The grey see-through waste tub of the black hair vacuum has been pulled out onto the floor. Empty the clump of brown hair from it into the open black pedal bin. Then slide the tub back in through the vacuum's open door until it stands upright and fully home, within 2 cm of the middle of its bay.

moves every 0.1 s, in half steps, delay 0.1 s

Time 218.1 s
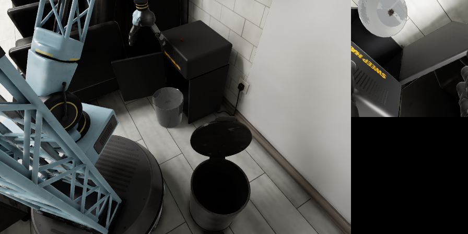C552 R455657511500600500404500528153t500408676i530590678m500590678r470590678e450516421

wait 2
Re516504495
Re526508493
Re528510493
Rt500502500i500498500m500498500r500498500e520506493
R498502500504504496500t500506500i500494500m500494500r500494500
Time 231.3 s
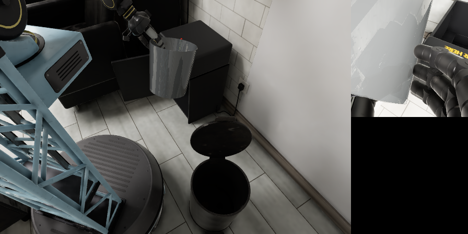C552 R479636465562576482460550577000t500491673i530514677m500514677r470512677e418471456

R575438438470494508500
R575440438470494508500
R577440436472494507500
R577444434472494507500
R577448434472494507500
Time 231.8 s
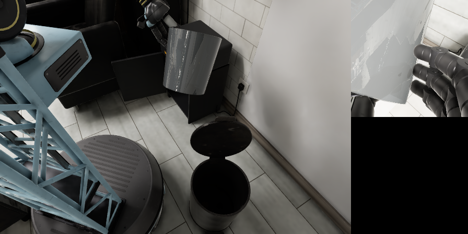C552 R498620448557576468450562560000t500491673i530514677m500514677r470512677e436457442

R577452434474494505500
R577454432476496505500e548480456
R577456430476496505500e548484456
R578460426476496505500e542488462
R576466424476496505500e537492470
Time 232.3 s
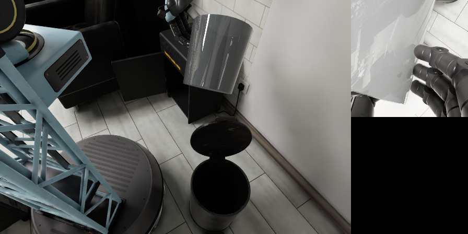C552 R518607430554572456443569544000t500491673i530514677m500514677r470512677e449451429

R574470420478498505500e537496472
R572476416480500505500t500518489i500485493m500490496r500497499e537500474
R570480414482500505500e537504478
R566488411482500503500
R561494405484502503500
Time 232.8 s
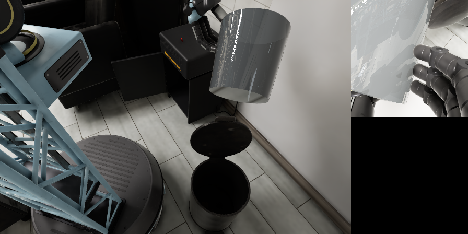C552 R537600408550567446437571531000t500491673i530513677m500514677r470512677e459450421

R553502403486504503500
R547510399488506503500
R539520398488506503500e531532510
R531528398490506501500e529538517
R519536399494508500500e527546527
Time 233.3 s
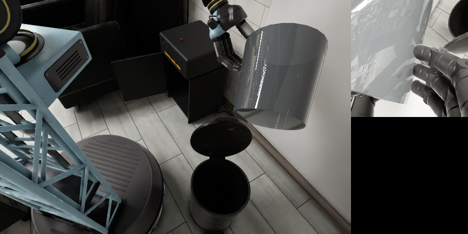C552 R551602382545564437435571526000t500491673i530513676m500514677r470512677e470454417

R511544397496510498500e526554535
R501550402496510498500t500519489i500487495m500489496r500496500e532558530
R491556406496510498500e537562526
R483560407498512498500e526578547
R478564413498510498500e521588553
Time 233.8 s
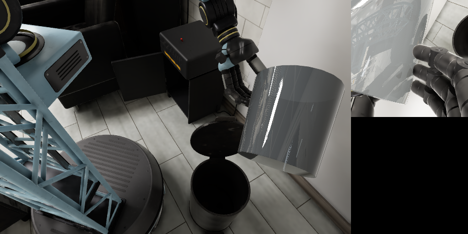C552 R553614355539562432437572530000t500491673i530513676m500514678r470513677e479468423

R470566419498508500500e524592545
R464568420498508500500e526594539
R458572426496508500500e522604543
R454574430494506500500e518614541
R449574433492504502500
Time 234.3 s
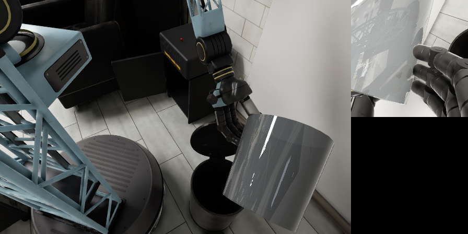C552 R545633333532562429440572535000t500491673i530512676m500514678r470513677e486492434

R445574437492502504500
R441574441488498507500e532594498
R437574443484494509500e532594492
R433574449481492513500e514608507
R432570459475488517500e489628527
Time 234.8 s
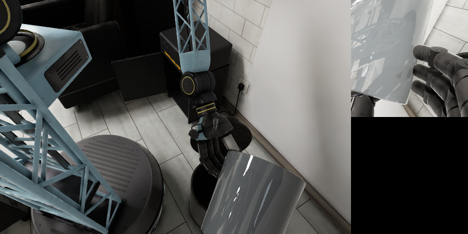C552 R530652317529558424436571530000t500491673i530512676m500514678r470513677e493519436

R438562471471484518500e464636542
R447552483469482518500e445630551
R456538492467482516500e436618547
R462530500467482516500e440598537
R468528506467482514500
